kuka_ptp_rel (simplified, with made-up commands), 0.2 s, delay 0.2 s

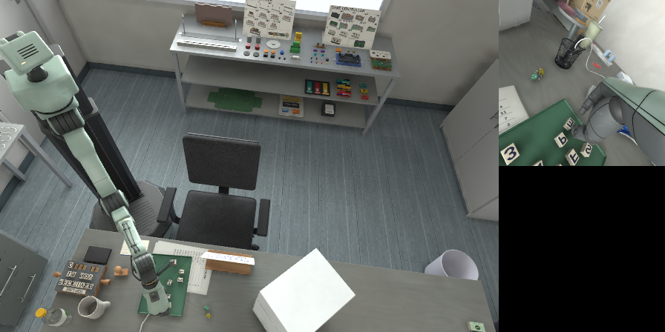R joints 0 38 65 -10 -68 16, 826 -17 62, 0 0 -100, 96 -27 0, 14, tips 19 33 149, 20 80 151, 8 52 89, -13 48 79. Torso joints 578. Base. Camera 1165 103 1500, -43 35 -84, 57 82 5

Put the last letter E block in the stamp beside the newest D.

PTP_REL {A1 0.11, A2 -0.17, A3 -2.01, A4 0.22, A5 2.26, A6 -0.33}
